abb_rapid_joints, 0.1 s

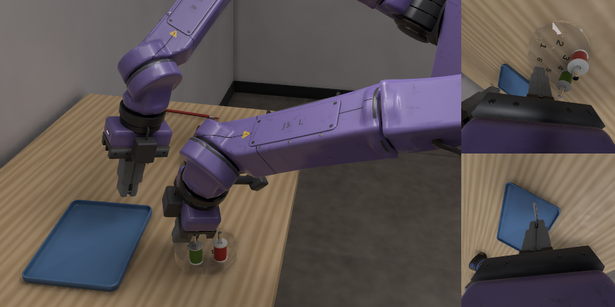R joints 123 34 31 87 93 59 111, 610 -308 79, 23 -13 -96, -97 -3 -23, 5. L joints 99 -21 45 47 -20 -47 45, 556 -201 37, 11 -43 -90, 24 89 -39, 0. Torso joints 733. Camera 754 388 547, -37 -78 -51, -90 43 0
T_ROB_R: MoveAbsJ [123.0,34.2,31.3,86.5,92.5,59.2,110.8], vmax, fine, tool0;
T_ROB_R: g_MoveTo 4.9;
T_ROB_L: MoveAbsJ [99.5,-20.5,45.4,47.3,-20.5,-47.3,44.6], vmax, fine, tool0;
T_ROB_L: g_MoveTo 0.0;
Set_torso [732.8];

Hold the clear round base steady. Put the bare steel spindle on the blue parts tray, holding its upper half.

T_ROB_R: MoveAbsJ [115.7,23.7,31.0,72.4,93.4,66.8,100.3], vmax, fine, tool0;
T_ROB_R: g_MoveTo 0.0;
T_ROB_L: MoveAbsJ [98.8,-20.8,45.2,46.6,-20.6,-47.4,44.4], vmax, fine, tool0;
